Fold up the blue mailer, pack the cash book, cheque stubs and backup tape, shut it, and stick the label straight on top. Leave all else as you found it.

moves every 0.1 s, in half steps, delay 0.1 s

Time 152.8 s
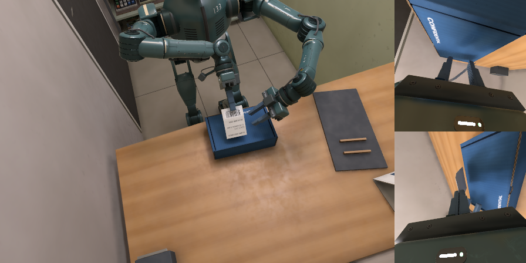C561 R507701375515557420489582556000e428647411 L524714374425564485519500402036e588687454

R503512498
R506526495
R508534497
R504530499
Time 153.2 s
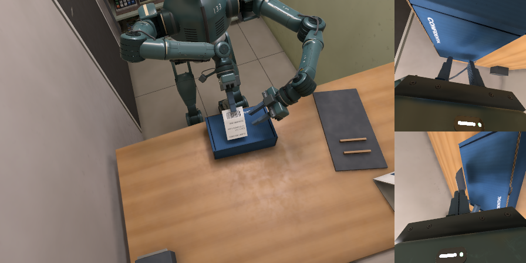C561 R507704375515558420488582556000e429648410 L524714374425564485519500402036e588687454

R500530507
R497530512
R496530515
R498528517
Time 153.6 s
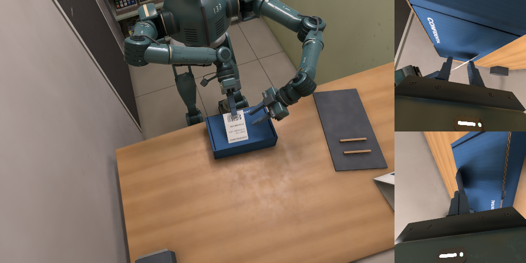C561 R508711376515557420489582556000e431651409 L524714374425564485519500402036e588687454

R498528514
R498530511
R497532510
R499530508
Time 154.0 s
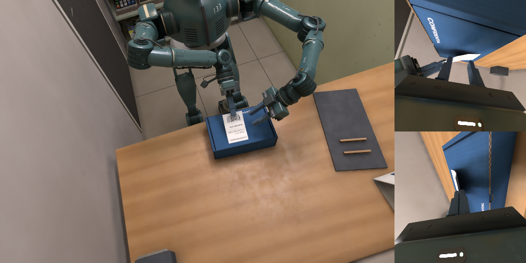C561 R507717379516557420488582556000e433654408 L524714374425564485519500402036e588687454

R499520506
hold
hold
hold
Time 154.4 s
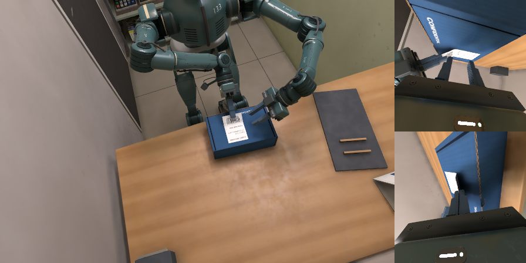C561 R507721380515557420489582556000e434656407 L524714374425564485519500402036e588687454

L472506486
L444514472
L425520463
L427520462
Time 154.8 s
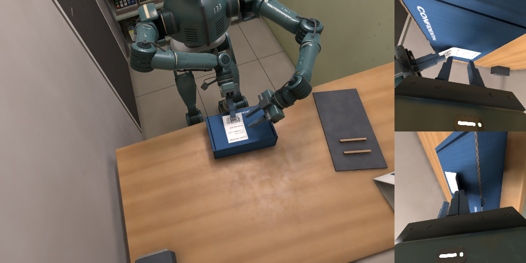C561 R507721380515557420488582556000e434656407 L518715371425564486519500402036e584688450

L445524473
L469530485
L491530494
L499526498
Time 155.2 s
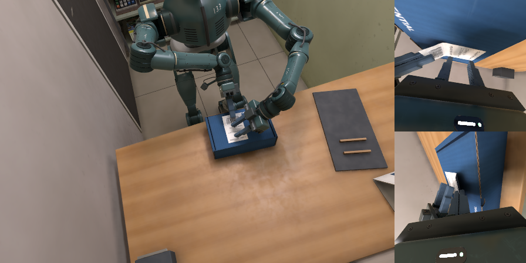C561 R507721380515557420488582556000e434656407 L506720365425565486519500402036e574690444

L501518502
R502498499499500498500
hold
hold
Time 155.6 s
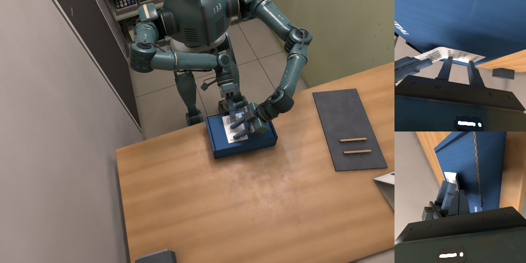C561 R507722380515558420489582557000e434656407 L506722365424564485519500402036e574691444

R502494499499500498516
R502492499
R502490499
R498496504
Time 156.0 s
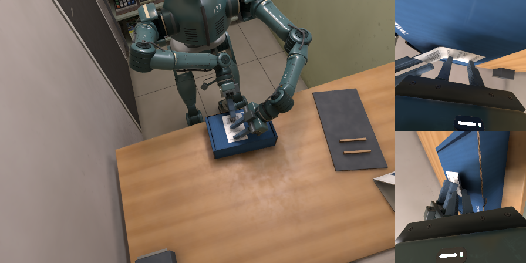C561 R507721380516557420489582556014e434656407 L506722365424564485519500402036e574691444

R496496515
R495494524
R495492526
R492492526e503484508 L503512500
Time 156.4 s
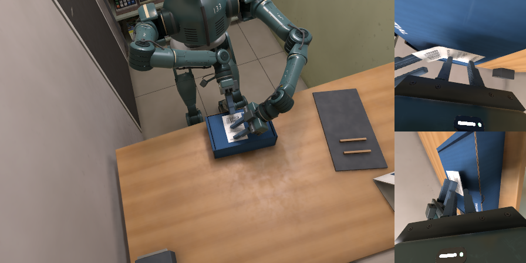C561 R506719383516557420489582556016e434655407 L506722365424564485519500402036e574691444

R476486518 L503500500
R458478507 L501488504
R436472488 L496484518
R422470476 L493490530
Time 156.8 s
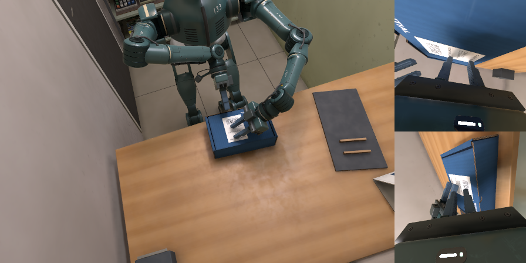C561 R500715386516557420489582556016e430651408 L506721366425564486519500402036e575691444

R416470470 L495504526
R415470469e395488523 L498512514
R419470471498500501500e400490530 L499516506
R427474475 L501516502
